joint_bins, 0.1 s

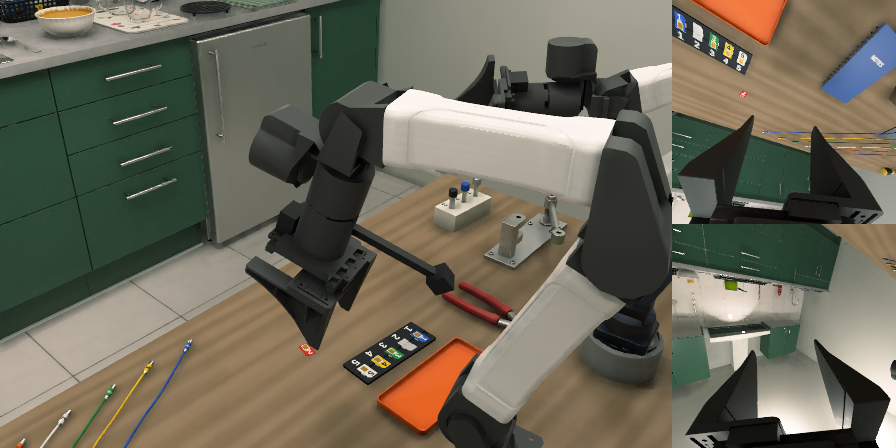R joints 28 -42 151 -15 87 -19, 360 -147 217, 86 51 -8, -51 80 -33, 75. L joints -9 -23 114 72 90 1, 251 331 158, 30 5 -95, -17 98 0, 75. Camera -110 805 630, 52 -69 -50, -80 -60 0

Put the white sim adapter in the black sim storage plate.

done
